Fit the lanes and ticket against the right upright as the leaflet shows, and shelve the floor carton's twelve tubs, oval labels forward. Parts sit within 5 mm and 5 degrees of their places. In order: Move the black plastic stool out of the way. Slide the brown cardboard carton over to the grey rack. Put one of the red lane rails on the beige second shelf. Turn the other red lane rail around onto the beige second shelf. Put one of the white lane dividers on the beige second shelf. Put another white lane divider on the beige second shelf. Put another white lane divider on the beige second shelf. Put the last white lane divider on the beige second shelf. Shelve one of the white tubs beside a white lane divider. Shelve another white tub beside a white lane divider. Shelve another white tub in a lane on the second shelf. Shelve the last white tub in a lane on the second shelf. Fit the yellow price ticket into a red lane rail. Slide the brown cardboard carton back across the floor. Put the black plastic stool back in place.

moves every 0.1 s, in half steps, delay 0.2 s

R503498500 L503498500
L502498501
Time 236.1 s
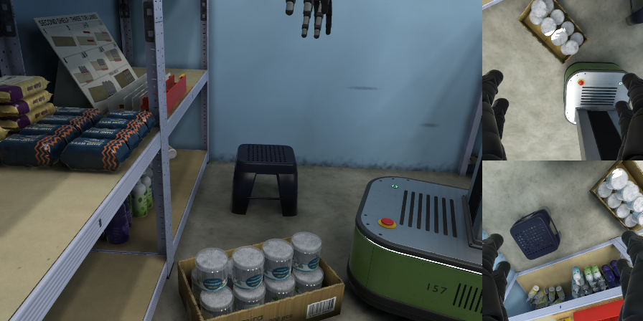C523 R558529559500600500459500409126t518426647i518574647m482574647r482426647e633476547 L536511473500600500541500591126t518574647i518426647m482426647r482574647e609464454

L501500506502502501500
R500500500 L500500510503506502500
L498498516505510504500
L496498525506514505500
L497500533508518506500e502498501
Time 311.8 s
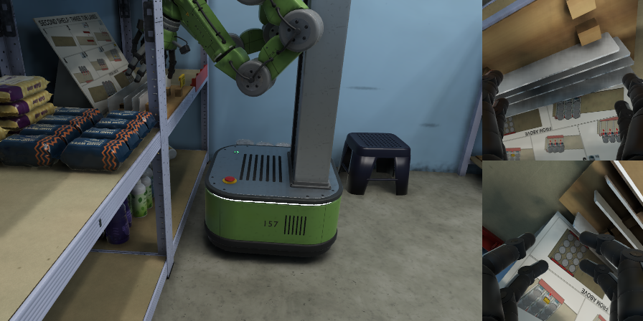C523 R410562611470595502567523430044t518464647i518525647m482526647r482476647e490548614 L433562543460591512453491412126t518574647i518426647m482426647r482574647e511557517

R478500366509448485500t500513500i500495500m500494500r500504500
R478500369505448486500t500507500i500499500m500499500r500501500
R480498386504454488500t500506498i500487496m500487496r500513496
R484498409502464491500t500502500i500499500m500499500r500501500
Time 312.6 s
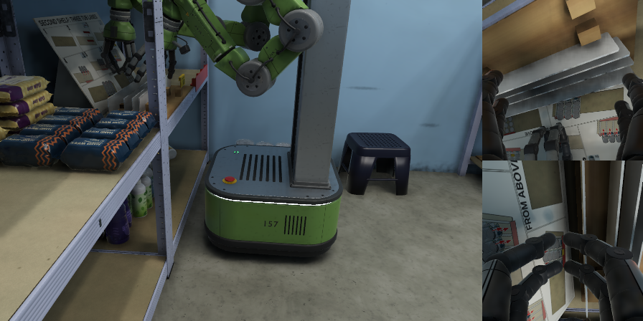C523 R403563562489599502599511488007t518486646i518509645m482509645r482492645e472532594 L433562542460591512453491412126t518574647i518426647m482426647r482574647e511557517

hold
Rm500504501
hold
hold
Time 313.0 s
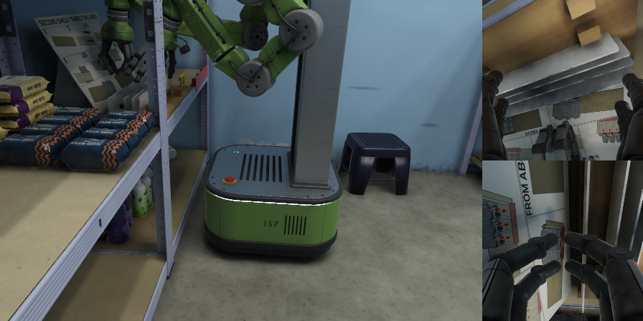C523 R402563559489599501599511492007t518488646i518511646m482511646r482489646e471532592 L433562542460591513453492412126t518574647i518426647m482426647r482574647e511557517

hold
R500500503
hold
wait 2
B496499500
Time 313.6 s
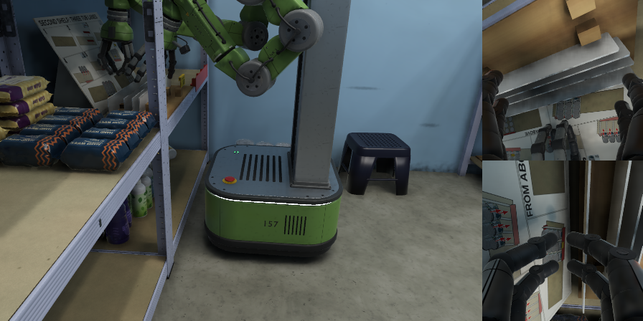C523 R402563560489599501599511492009t518488646i518512646m482512647r482487647e471532592 L433562542460591513453492412126t518574647i518426647m482426647r482574647e511557517

B484496502
B468492504
B456488505
B450487505
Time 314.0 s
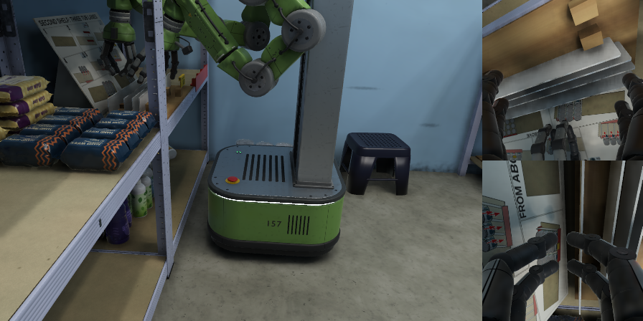C523 R406564560490599501599510492009t518488646i518512646m482512646r482487647e473532593 L436562543461591513453492412126t518574647i518426647m482426647r482574647e514557517

B452487505
B461490504
B476494502
hold
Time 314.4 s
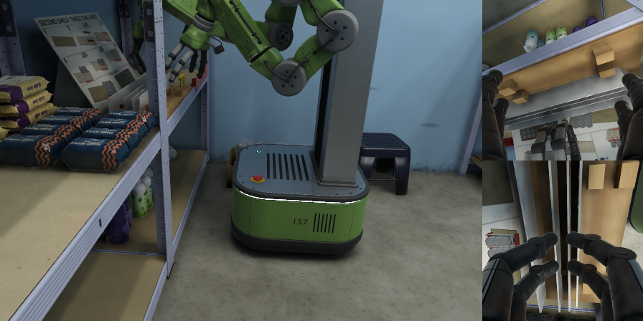C523 R428562562489599501599511494009t518488646i518512646m482512647r482487647e493532596 L459561545460591512455491411126t518574647i518426647m482426647r482574647e535557521

hold
hold
hold
hold
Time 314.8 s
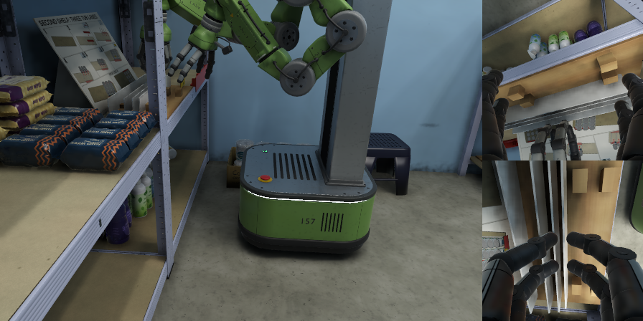C523 R431563563489599501599511494009t518488646i518512646m482512647r482487647e499532597 L462562546460591512455492411126t518574647i518426647m482426647r482574647e541557522

hold
hold
hold
hold
R504518501
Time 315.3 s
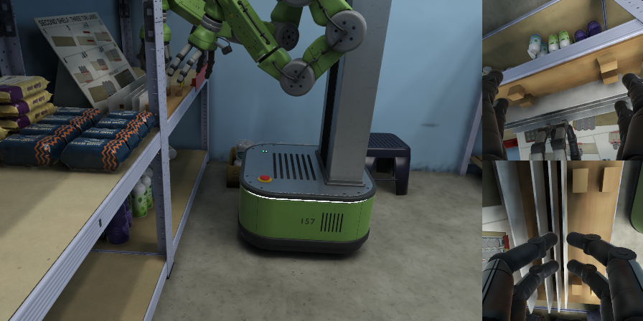C523 R431563562489599501599511494009t518488646i518512646m482512647r482487647e499532596 L462562546460591512455492411126t518574647i518426647m482426647r482574647e541557522

R506536502e508522503
R504538501e509520505
R503528500
R502522501
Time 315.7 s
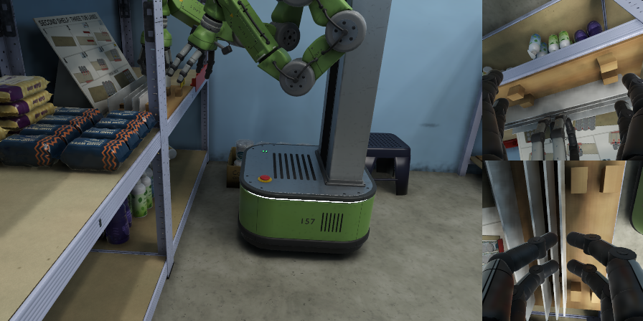C523 R432568563489599501599511494009t518488646i518512646m482512647r482487647e500535597 L462562546460591512455492411126t518574647i518426647m482426647r482574647e541557522

R502516501
R502510501
hold
R504502501
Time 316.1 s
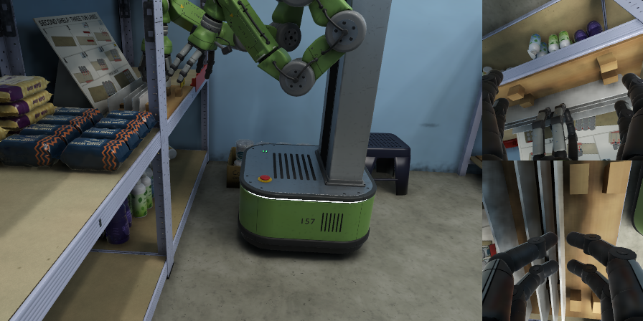C523 R432572563489599501599511494009t518488646i518512646m482512647r482487647e501538597 L462562546460591512455492411126t518574647i518426647m482426647r482574647e541557522

R506502499
R504504501
R502506501
hold
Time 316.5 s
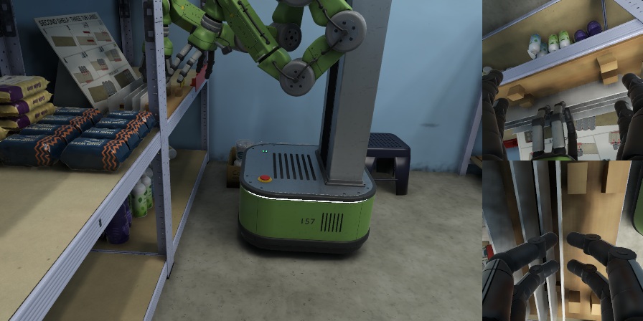C523 R432573562489599501599511494009t518488646i518512646m482512647r482487647e501539598 L462562546460591512455492411126t518574647i518426647m482426647r482574647e541557522

R500504500
R500504500
R500504500
R500502503
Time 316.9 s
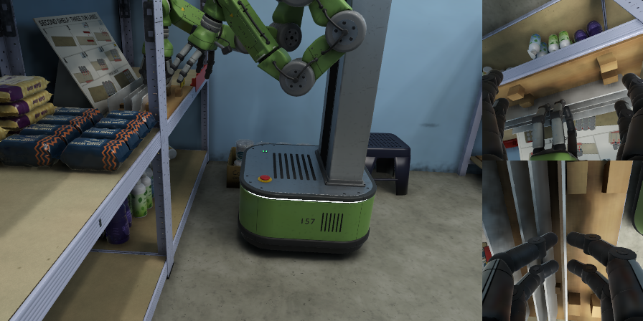C523 R432575562489599501599511494009t518488646i518512646m482512647r482487647e501540598 L462562546460591512455492411126t518574647i518426647m482426647r482574647e541557522

hold
R502500501
hold
Rt500502500i500498500m500497500r500502500
Rt500505500i500496500m500495500r500504500
Rr500504500
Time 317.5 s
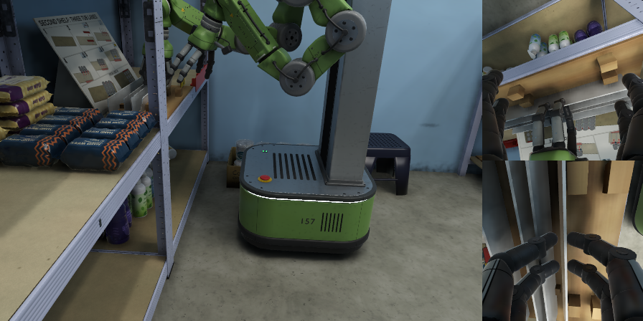C523 R432575563489599501599511494009t518488646i518512646m482512647r482488646e502540598 L462562546460591512455492411126t518574647i518426647m482426647r482574647e541557522

Rt500505500i500496500m500495500r500505500
Rt500505500i500496500m500499500r500505500
Rt500501500i500499500m500499499r500501500
Rt500510494i500485492m500483491r500515492
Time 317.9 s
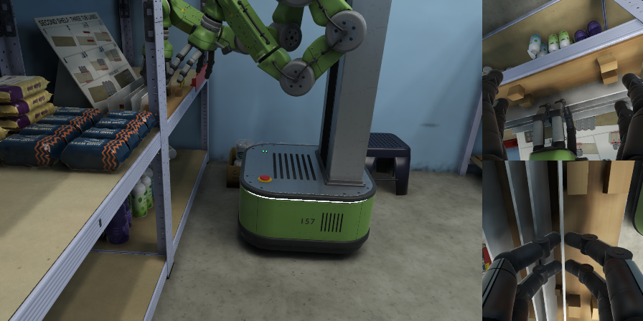C523 R432575563489599501599511494001t518492647i518509646m482509647r482492647e502540598 L462562546460591512455492411126t518574647i518426647m482426647r482574647e541557522

Rt500520488i500470482m500468481r500528482
Rt500527482i500462473m500460472r500537473
R502492501m500462473
R504460501i500464475m500463474
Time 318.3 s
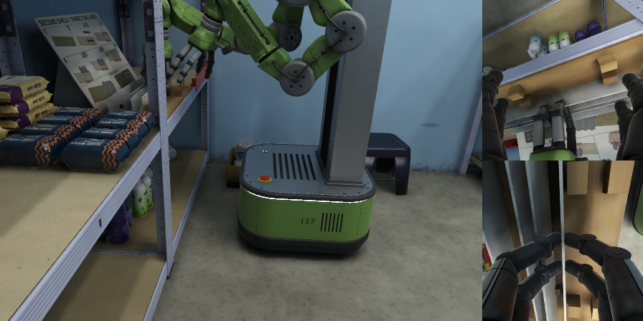C523 R432575563489599501599511494000t518494646i518508646m482507646r482494646e502540598 L462562546460591512455492411126t518574647i518426647m482426647r482574647e541557522

R505426504500498500500t500525484
R497422520500490497500
R483440545502482497500
R463466580504470495500
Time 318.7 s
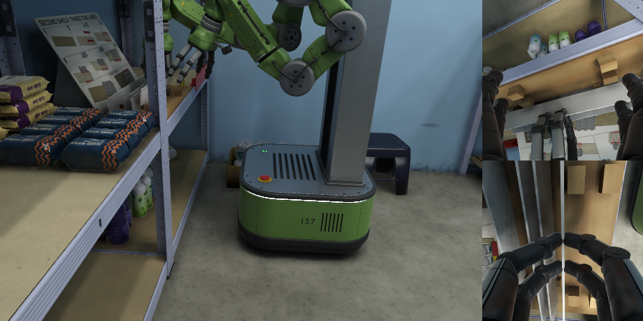C523 R433568563489599501599511495000t518495645i518507645m482506646r482494646e501535598 L462562546460591512455492411126t518574647i518426647m482426647r482574647e541557522

R446484608504458495500
R446494625502454494500
R456496631502454494500e478466554 Le500502500
R474498634502458497500
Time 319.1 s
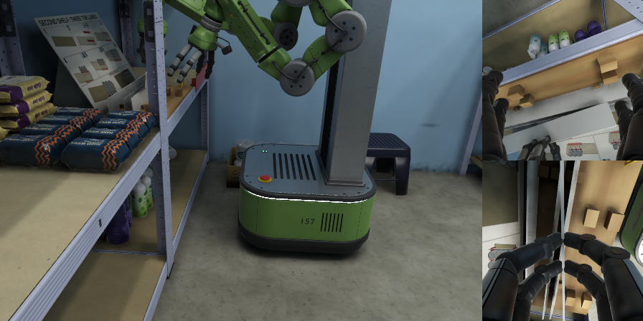C523 R425559578492600500598507516000t519495645i518507645m482506646r482494646e497526604 L462562546460591512455492411126t518574647i518426647m482426647r482574647e541557522

R491500635503460500500e500496556
R504502638504462498500e504510556
R510502640502464497500e503510555
R511502638502466497500
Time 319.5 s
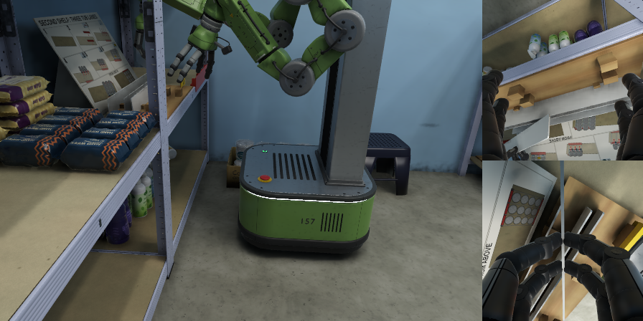C523 R419559607496600499589504546000t519495645i518507645m482506646r482494646e494521616 L462562546460591512455492411126t518574647i518426647m482426647r482574647e541557522

R513502637501464498500e500496556
R513500637501464498500e497494556
R511502638502466497500e491494557
R510504637504464498500e487494559
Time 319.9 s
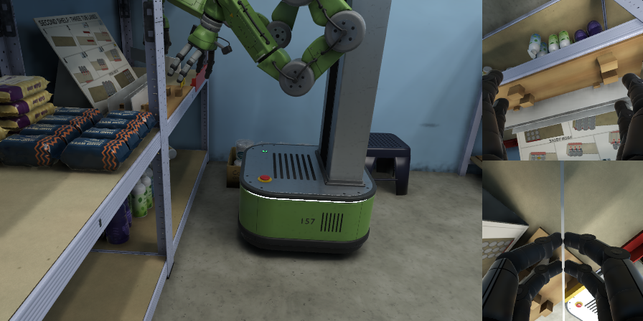C523 R420560636498600499573502568000t519495645i518507645m482506646r482494646e494522628 L462562546460591512455492411126t518574647i518426647m482426647r482574647e541557522

R507504637503462500500
R504506638501462498500e478488567
R497510637502460501500e473488570
R493514636502458501500e471484573
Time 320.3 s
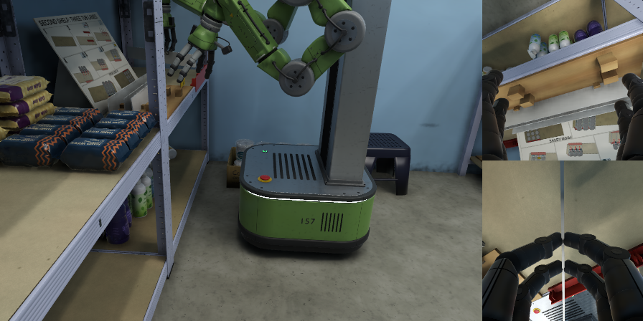C523 R422561666500600499553501585000t519495645i518507645m482506646r482494646e492519641 L462562546460591512455492411126t518574647i518426647m482426647r482574647e541557522

R492512633503458502500
R492510621503462502500
R492508605502466504500
R493506578502476504500
